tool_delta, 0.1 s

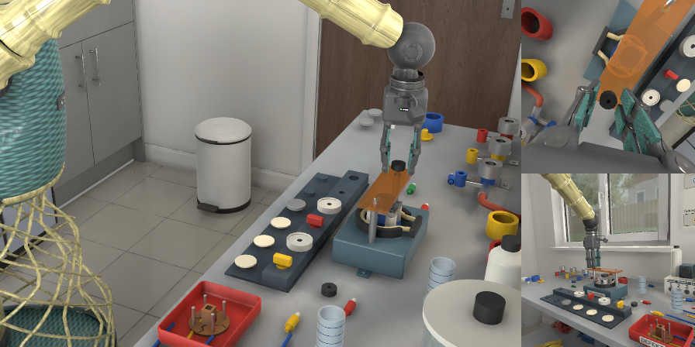R 280 586 1244, 1 100 0, -98 1 20, 36. Camera 747, 0 45 90, 100 -1 0

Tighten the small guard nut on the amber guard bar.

R500500500500500447500
